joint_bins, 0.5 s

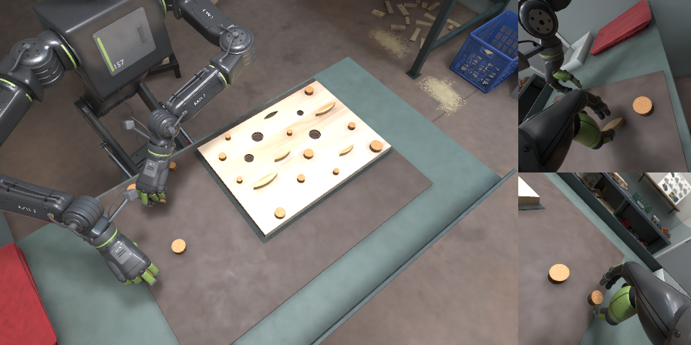R joints 80 68 -90 97 60 -49 41, 550 -367 59, 4 0 -100, 100 0 4, 40, tips 15 19 124, 24 74 125, 6 74 125, -10 41 66, -21 39 59. L joints 87 -3 -100 88 68 -45 30, 398 -217 58, 1 -3 -100, -34 94 -4, 26, tips 15 -27 125, 23 -67 126, 7 -67 125, -10 -40 66, -21 -39 60. Torso joints 383. Base. Camera 921 -352 937, -34 38 -86, 74 67 0

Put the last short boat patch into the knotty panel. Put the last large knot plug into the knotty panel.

119 126 125 124 119 138 134 93 128 131 128 128 126 128 128 126 128 128 128 128 128 128 128 109 129 135 124 113 122 122 52 128 124 127 128 130 128 128 130 128 128 128 128 128 128 128 129 128 128 128
